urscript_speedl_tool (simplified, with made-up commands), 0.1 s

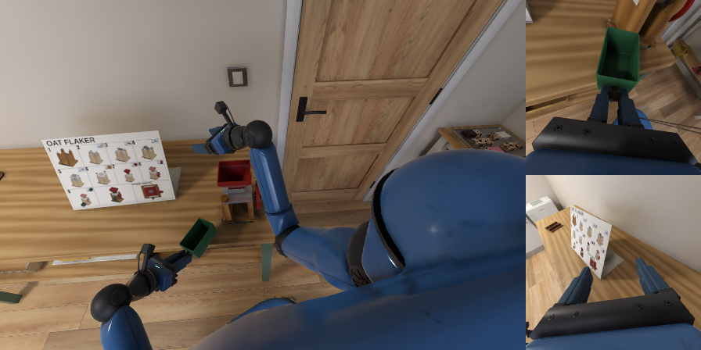R -187 435 497, -78 45 43, 48 0 88, 78. L -258 687 206, 39 66 64, 90 -12 -43, 20. Base. Camera 761, 0 78 63, 100 0 0

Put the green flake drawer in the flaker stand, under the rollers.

right: speedl(in_tool([0.000, 0.000, 0.000, 0.00, 0.00, 0.00]), a=5)
right: rq_move(43)
left: speedl(in_tool([0.000, 0.000, 0.000, 0.00, 0.00, 0.00]), a=5)
left: rq_move(229)
set_base([-0.136, -0.193, -0.01])
